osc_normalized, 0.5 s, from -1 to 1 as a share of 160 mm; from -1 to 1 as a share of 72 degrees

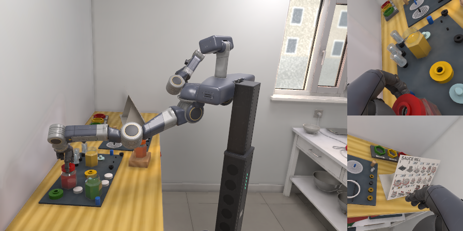R 416 -264 402, 0 0 -100, 100 0 0, 96, tips 15 -12 123, 21 106 124, 4 106 125, -13 107 122, -28 104 102. L 518 563 111, -1 0 -100, -69 72 1, 53, tips 15 -12 124, 24 -79 125, 7 -80 125, -10 -43 56, -22 -41 51. Base. Camera -458 1273 739, 49 -82 -30, -85 -52 6

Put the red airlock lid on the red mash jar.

[0.002, 0.000, -0.001, 0.000, 0.000, 0.000, -1.00, 0.000, 0.000, 0.000, 0.000, 0.000, 0.000, 0.000, 0.000, 0.000, 0.000, 0.000, 0.000, 0.000, 0.000, 0.000, 0.001, 0.000, 0.006, -0.001, 0.002, 0.253, -0.43, 0.000, 0.114, 0.005, 0.002, -0.085, 0.005, 0.001, -0.092, 0.006, 0.001, -0.004, 0.020, -0.002, 0.006, 0.007, 0.000, 0.000, 0.000]
